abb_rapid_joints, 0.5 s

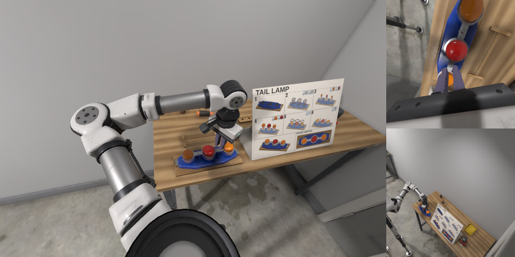R joints -37 99 77 127 76 96 145, 569 -172 99, 1 1 -100, 84 55 1, 12. Torso joints 541. Base. Camera 250 -13 535, 69 -11 -71, -16 -99 0
MoveAbsJ [-36.6,98.8,77.3,127.0,75.7,95.5,144.8], vmax, fine, tool0;
g_MoveTo 12.4;
Set_torso [541.1];
Set_base [0.0,0.0,0.0];

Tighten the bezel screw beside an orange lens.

MoveAbsJ [-40.6,104.2,62.6,129.6,61.7,101.5,141.2], vmax, fine, tool0;
g_MoveTo 69.3;
Set_base [-0.1,-0.1,0.0];
